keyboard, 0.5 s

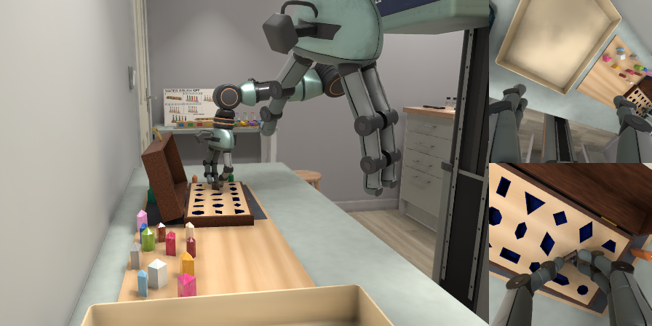R -77 286 1085, -12 99 -7, -60 -2 80, 20, tips 0 -18 145, 12 19 146, -12 19 146. L 75 69 396, -4 97 26, -64 -22 74, 126, tips 0 75 145, 12 -74 147, -12 -74 147. Base. Camera 348, 0 21 98, 100 0 0

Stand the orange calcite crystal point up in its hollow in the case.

R> a22 r29 w35 i3 q9 j1 z14 thumb 0 -6 0 index 0 4 0 middle 0 5 0
